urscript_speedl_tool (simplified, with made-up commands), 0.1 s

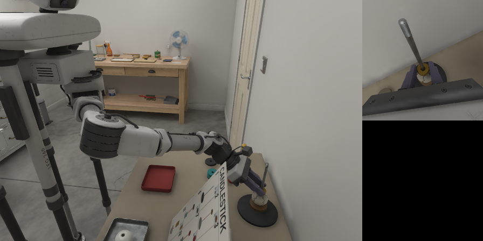R 269 514 532, 74 57 -34, -41 -1 -91, 31. Base. Camera 617, 0 44 90, 100 0 0

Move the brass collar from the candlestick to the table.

speedl(in_tool([0.136, 0.001, -0.093, 0.00, 0.00, 0.00]), a=5)
rq_move(253)
set_base([0.000, 0.000, 0.00])
